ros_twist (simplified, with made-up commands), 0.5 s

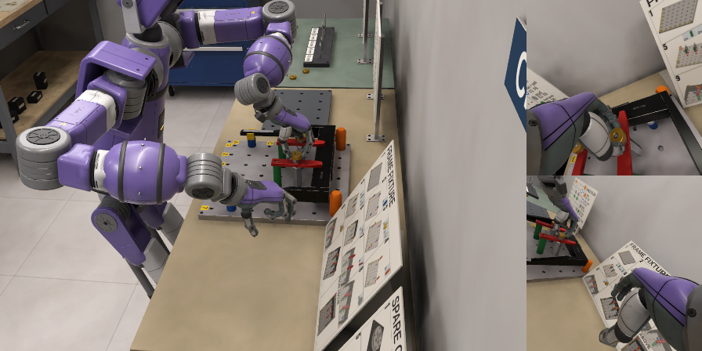R 392 -380 164, 14 10 -98, 80 57 17, 62, tips 15 8 124, 23 85 125, 6 85 126, -10 41 66. L 413 -17 114, 0 0 -100, -94 -34 0, 22, tips 15 -27 124, 23 -64 125, 6 -63 125, -10 -43 56. Base. Camera 556 -1336 924, -15 82 -55, 99 14 -6

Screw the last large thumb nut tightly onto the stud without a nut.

right_twist: {linear: {x: 0.000, y: 0.000, z: 0.000}, angular: {x: 0.00, y: 0.00, z: 0.00}}
right_gripper: {position: 0.062}
right_thumb: {thumb_x: 0.000, thumb_y: 0.000, thumb_z: 0.000}
right_index: {index_x: 0.000, index_y: 0.000, index_z: 0.000}
right_middle: {middle_x: 0.000, middle_y: 0.000, middle_z: 0.000}
right_ring: {ring_x: 0.000, ring_y: 0.000, ring_z: 0.000}
left_twist: {linear: {x: -0.001, y: 0.001, z: 0.000}, angular: {x: 0.00, y: 0.00, z: -1.94}}
left_gripper: {position: 0.007}
left_thumb: {thumb_x: 0.000, thumb_y: -0.003, thumb_z: -0.002}
left_index: {index_x: 0.000, index_y: 0.000, index_z: 0.000}
left_middle: {middle_x: 0.000, middle_y: 0.002, middle_z: -0.002}
left_ring: {ring_x: 0.000, ring_y: 0.000, ring_z: -0.003}
cmd_vel: {linear: {x: 0.000, y: 0.000}, angular: {z: 0.000}}
